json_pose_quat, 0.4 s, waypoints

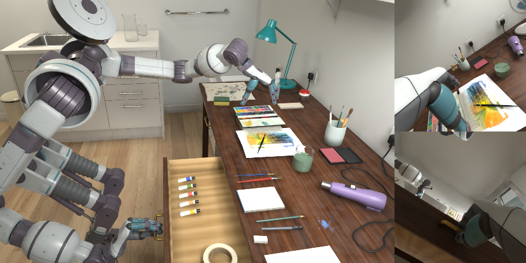R 393 -441 32, 100 1 -4, 4 0 100, 0, tips 21 51 153, 29 67 154, 6 62 154. L 863 -14 317, 0 0 -100, -100 0 0, 119, tips 22 14 152, 30 -130 154, 6 -130 154. Camera 461 -1158 863, 9 85 -51, 99 -11 0
{"right": {"position": [0.393, -0.441, 0.032], "rotation": [0.485, 0.508, 0.513, 0.494], "gripper": 0.000, "thumb": [0.021, 0.051, 0.153], "index": [0.029, 0.067, 0.154], "middle": [0.006, 0.062, 0.154]}, "left": {"position": [0.863, -0.014, 0.317], "rotation": [0.000, 0.707, -0.707, 0.000], "gripper": 0.119, "thumb": [0.022, 0.014, 0.152], "index": [0.030, -0.130, 0.154], "middle": [0.006, -0.130, 0.154]}}

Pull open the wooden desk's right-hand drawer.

{"right": {"position": [0.388, -0.441, 0.033], "rotation": [0.484, 0.509, 0.513, 0.494], "thumb": [0.021, 0.048, 0.153], "index": [0.029, 0.071, 0.154], "middle": [0.005, 0.066, 0.154]}, "left": {"position": [0.863, -0.014, 0.318]}}
